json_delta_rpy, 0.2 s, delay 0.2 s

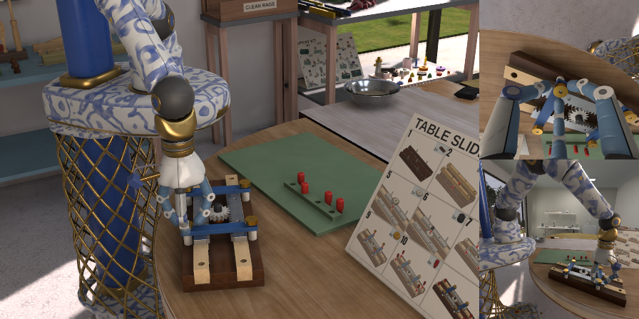R 387 -408 848, 1 1 -100, -44 90 0, 30, tips 0 -23 146, 20 12 146, -20 12 147. Base. Camera 937 -1207 1426, -43 80 -42, 89 45 -4

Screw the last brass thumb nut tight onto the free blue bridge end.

{"arm": {"position": {"x": 0.3, "y": -0.1, "z": -0.3}, "rotation": {"roll": 0.1, "pitch": 0.0, "yaw": -14.2}, "grip": 0.15, "thumb": {"thumb_x": 0.0, "thumb_y": 1.5, "thumb_z": 0.0}, "index": {"index_x": -2.7, "index_y": -1.7, "index_z": 1.0}, "middle": {"middle_x": -1.2, "middle_y": 1.0, "middle_z": 0.1}}}
